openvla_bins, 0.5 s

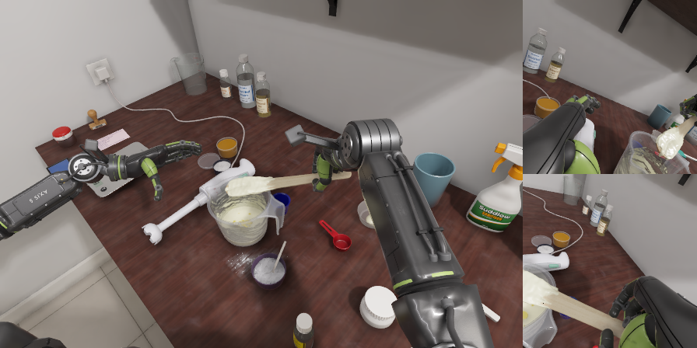R 113 13 638, -17 68 71, 8 -71 70, 8, tips 18 31 107, 18 61 108, 7 46 63, -10 43 56, -22 42 51. L -188 0 741, 87 49 -7, -45 73 -51, 96, tips 15 37 106, 21 -130 107, 4 -130 108, -13 -130 104, -31 -125 83. Camera 648, -8 -72 -69

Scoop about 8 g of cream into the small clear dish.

128 128 128 128 128 128 0 128 129 127 128 128 129 128 128 128 128 128 128 128 128 128 128 128 128 128 128 128 255 128 128 128 128 128 128 128 128 128 128 128 128 128 128 128
